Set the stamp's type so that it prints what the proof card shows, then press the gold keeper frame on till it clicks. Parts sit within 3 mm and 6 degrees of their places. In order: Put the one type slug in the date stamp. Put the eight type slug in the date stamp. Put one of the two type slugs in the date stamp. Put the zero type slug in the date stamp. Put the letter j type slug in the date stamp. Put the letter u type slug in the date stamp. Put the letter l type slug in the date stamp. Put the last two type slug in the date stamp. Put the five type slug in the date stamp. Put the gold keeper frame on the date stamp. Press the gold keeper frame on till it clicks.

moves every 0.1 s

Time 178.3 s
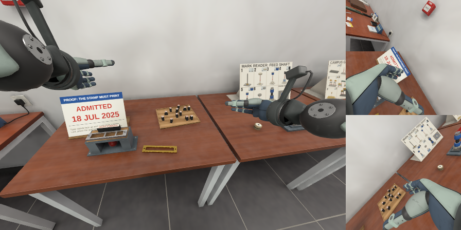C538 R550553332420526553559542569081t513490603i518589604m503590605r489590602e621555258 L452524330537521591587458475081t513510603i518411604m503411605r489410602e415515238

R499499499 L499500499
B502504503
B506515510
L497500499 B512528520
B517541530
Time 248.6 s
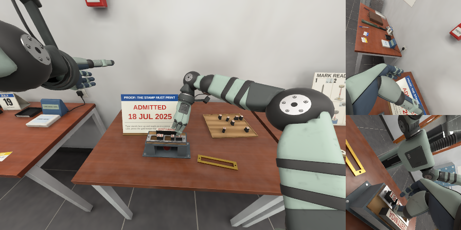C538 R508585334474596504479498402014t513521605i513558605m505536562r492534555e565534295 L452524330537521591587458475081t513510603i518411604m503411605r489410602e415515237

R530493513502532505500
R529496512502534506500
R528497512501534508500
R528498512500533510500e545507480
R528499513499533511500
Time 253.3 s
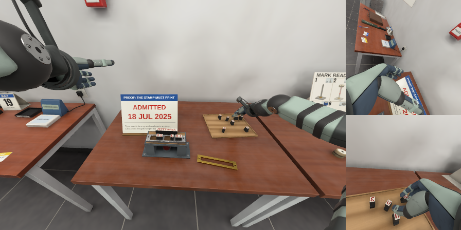C538 R590604383460585535566500575014t513521605i513558605m505536562r492534555e606549280 L452524330537521591587458475081t513510603i518411604m503411605r489410602e415515238

R492508506
R488514510
R489517509
R494516505501500501500
R498511501
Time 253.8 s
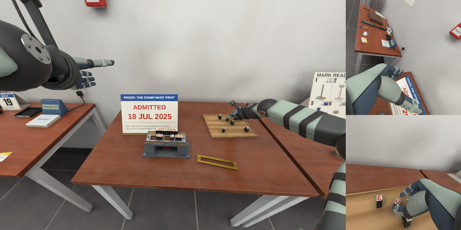C538 R586611387460584535566500575014t513521605i513558605m505536562r492534555e604551285 L452524330537521591587458475081t513510603i518411604m503411605r489410602e415515237

R499507499
hold
hold
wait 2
Rt500502500
Rt500505500i500496500
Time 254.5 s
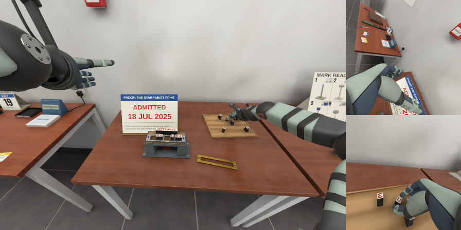C538 R586613387459584536566500575013t513521605i513558605m505536562r492534555e604552286 L452524330537521591587458475081t513510603i518411604m503411605r489410602e415515238

Rt500505500
Rt500505500i500496500
Rt500505500i500495500
Rt500504500
Rt500505500i501495500
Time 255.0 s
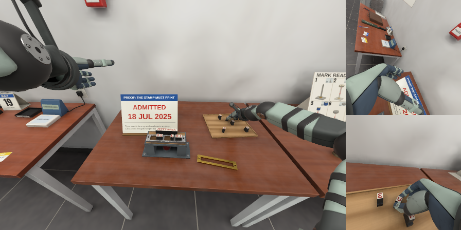C538 R586613387459584536566500575005t513527605i513553606m505536562r492534555e604552286 L452524330537521591587458475081t513510603i518411604m503411605r489410602e415515238

Rt500503499i500497499
Rt500508497i501492497m500501499r500500499
Rt501512495i502488495m501500497r500500497
Ri502489496
R500495498i502489497m500500497
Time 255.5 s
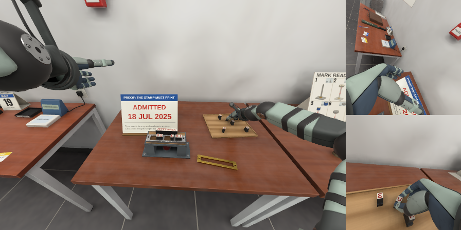C538 R586613387459584536566500575003t513528604i513552605m506536560r492534553e604552286 L452524330537521591587458475081t513510603i518411604m503411605r489410602e415515238

R499489498t501512496m500500497r500500498
R495477496500499499500r500500498
R489465493501498499500
R477461485502495499500m500500497r500500498
R465464477502492499500e504487485
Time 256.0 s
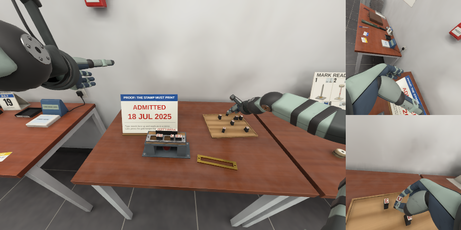C538 R579599383458584535562498578003t513529604i513552605m506537556r492534550e604546282 L452524330537521591587458475081t513510603i518411604m503411605r489410602e415515238

R458471473502491499500t502511497r500500498
R454476471502490499500
R452481470502489499500m500501498r500501498
R452484470501489499500
R451486469501488499500
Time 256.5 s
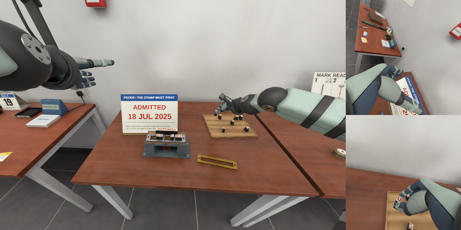C538 R557588369454584530548494588004t513529604i513552605m506537553r492534548e604540275 L452524330537521591587458475081t513510603i518411604m503411605r489410602e415515238

R450487469500488499500
R450489469500489499500r499501500
R450491469499488499500
R451492469499488500500
R451493469498488501500e485489504
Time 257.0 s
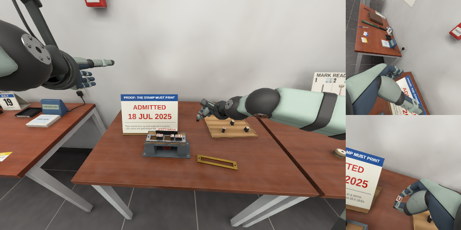C538 R528583350450584519526494596004t513529604i513552605m506538552r491535547e598532274 L452524330537521591587458475081t513510603i518411604m503411605r489410602e415515238

R450494469498488501500e483489505
R450497469497488500500e480489506
R452499470497488500500e479489507
R455502472497490501500
R465504478498493501500
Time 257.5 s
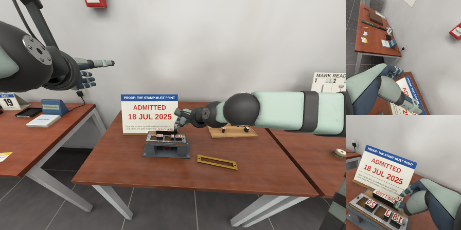C538 R503583334447585504506499600004t513529604i513552605m506538552r491535547e587526277 L452525330537521591587458475081t513510603i518411604m503411605r489410602e415515238

R477506484499496501500
R488505491
R495504496
hold
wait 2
R500500499
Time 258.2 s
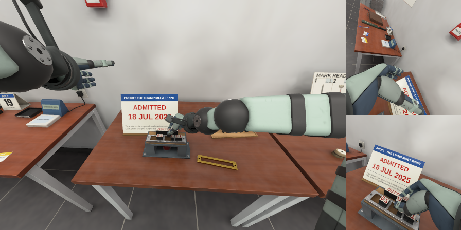C538 R498585331446584502504500600004t513529604i513552605m506538552r491535547e583524278 L452525330537521591587458475081t513510603i518411604m503411605r489410602e415515238

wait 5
R501500499
hold
hold
hold
R501500498502501500500
R500501496506503500500
R500502495509504499500
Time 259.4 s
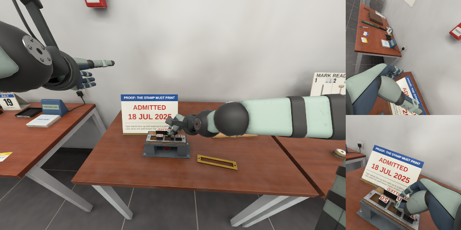C538 R498586331446584505505498600004t513529604i513552605m506538552r491535547e582524278 L452525330537521591587458475081t513510603i518411604m503411605r489410602e415515238

R500504496510503499500
R500505497508501500500
R500506498505500500500
R500506499503500500500
R500505498
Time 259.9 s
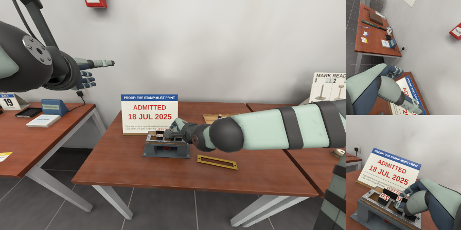C538 R498588330447583518508484598004t513529604i513552605m506538552r491535547e579522278 L452525330537521591587458475081t513510603i518411604m503411605r489410602e415515238

R500505498501500500500
R501504499
R500503498
R500502497
R500501498495500500500
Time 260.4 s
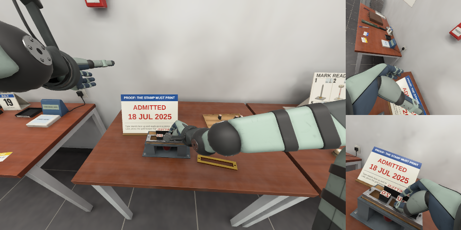C538 R498591330447583519508483598004t513529604i513552605m506538552r491535547e578522279 L452525330537521591587458475081t513510603i518411604m503411605r489410602e415515238

R501501501490500500500
R501501503489500501500
R502502503491500501500
R502503501495500500500
R502503500
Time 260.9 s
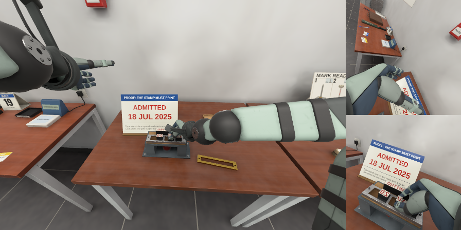C538 R499592331447584506508499600004t513529604i513552605m506538552r491535547e580525280 L452525330537521591587458475081t513510603i518411604m503411605r489410602e415515238

R501503499
R501501499
hold
hold
hold
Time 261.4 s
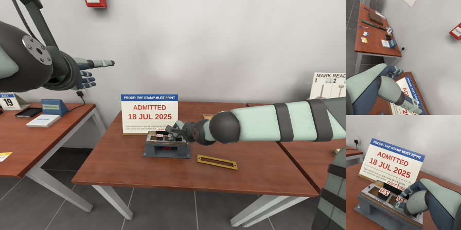C538 R499593331447584506508499600004t513529604i513552605m506538552r491535547e581525280 L452525330537521591587458475081t513510603i518411604m503411605r489410602e415515238

Rt501506498i501493498
Rt500501500i500499500
Rt500499500i500501500
hold
Rt500499500i500501500
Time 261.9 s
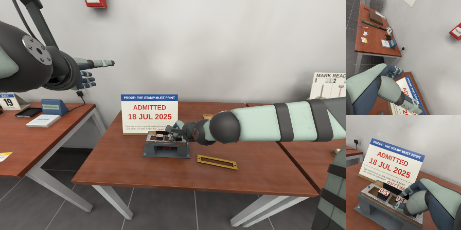C538 R499593331447584506508499600006t513527605i513554606m506538552r491535547e581525280 L452525330537521591587458475081t513510603i518411604m503411605r489410602e415515238

Ri500501500
Rt500496500i500504500
Rt500494500i500505500m500499504r500499503
Ri499503500m500498506r501498505
Rt499497500m500498506r501498505
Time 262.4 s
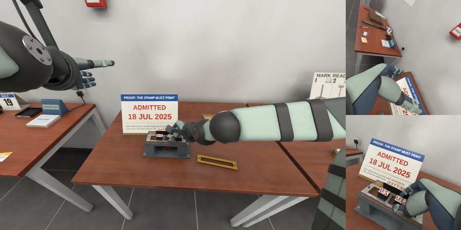C538 R499593331447584506508499600013t513521605i513558606m506536557r491534551e581525280 L452525330537521591587458475081t513510603i518411604m503411605r489410602e415515238

Rm500500505r500500505
Rm500500503
Rr500500503
Rm500500502
R500500498
R500500497
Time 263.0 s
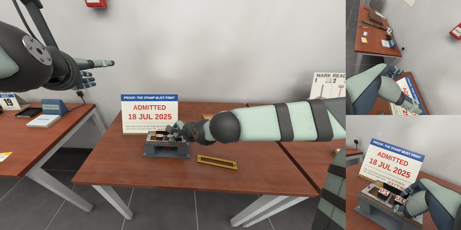C538 R499593331447584506508499600014t512521605i513558606m506536561r492534556e581525280 L452525330537521591587458475081t513510603i518411604m503411605r489410602e415515238

R500498497m500501501
R500493498
R504487501501500500500
R514477508504501499500
R526473515509502496500
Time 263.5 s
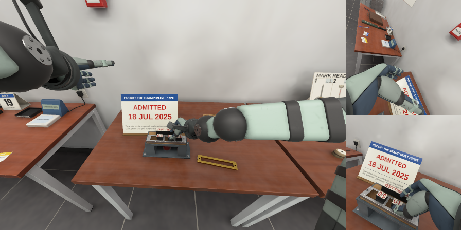C538 R500589331447584507509497600014t512521605i513558606m506536562r492533556e583524277 L452525330537521591587458475081t513510603i518411604m503411605r489410602e415515238

R539478520516504493500e520503486
R547486524520506490500e522507489
R550491526520506489500
R551494527518505488500
R551497527515504488500
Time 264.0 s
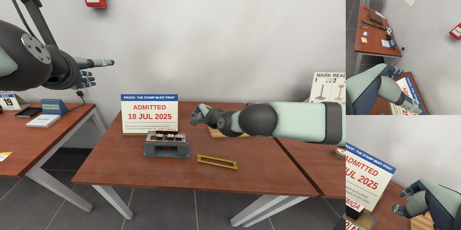C538 R526580346464585539513463592014t512521605i513558606m506536562r492534556e595528271 L452524330537521591587458475081t513510603i518411604m503411605r489410602e415515238

R551499527511504488500
R551501528508504488500
R551502528505503487500
R551504528501503487500
R550505528498502487500e513517501
